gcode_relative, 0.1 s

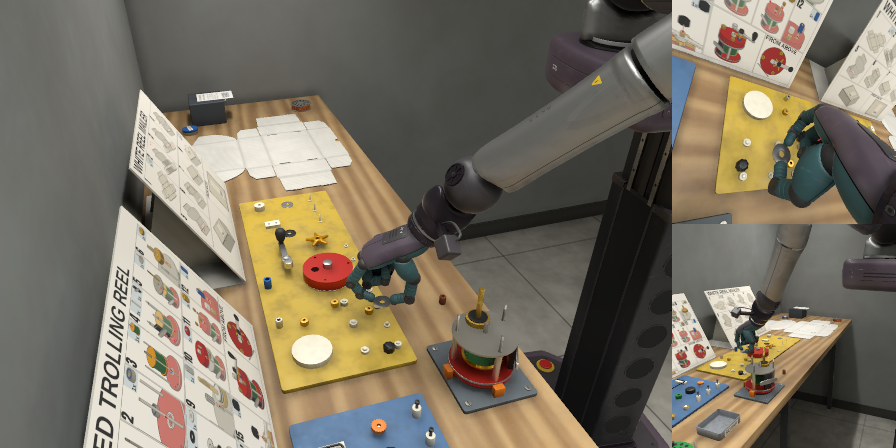R 481 159 79, 2 1 -100, 94 -34 1, 12, tips 18 27 107, 18 65 108, 7 44 63, -10 42 57, -22 42 51. Base. Camera 629 773 614, -11 -84 -53, -99 15 -3

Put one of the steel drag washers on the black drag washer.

G91 G1 X-18.4 Y8.7 Z13.6 A0.3 B-0.1 C-2.5 S0.0
M100 (ring) 0.2 0.0 1.0
